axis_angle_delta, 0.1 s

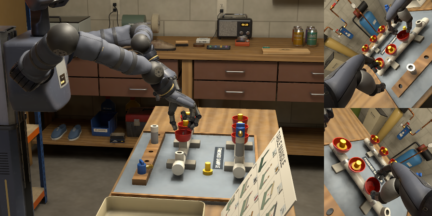R 598 -260 999, 1 0 -100, 94 34 1, 39, tips 15 20 124, 24 73 125, 6 76 125, -10 40 66, -21 39 59. L 520 -61 1036, 0 0 -100, -94 34 0, 39, tips 14 -20 124, 23 -74 125, 6 -74 125, -10 -40 66, -21 -39 59. Camera 684 -1976 1600, -9 95 -30, 100 9 -1

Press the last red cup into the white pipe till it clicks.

right position: 0.0 0.0 -0.5; gripper: 3.6; thumb: 0.0 -0.1 0.0; index: 0.0 0.2 0.0; middle: 0.0 -0.1 0.0; ring: 0.0 0.0 0.1; little: 0.0 0.0 0.1
left thumb: 0.0 0.0 0.0; index: 0.0 0.0 0.0; middle: 0.0 0.0 0.0; ring: 0.0 0.0 0.0; little: 0.1 0.0 0.0
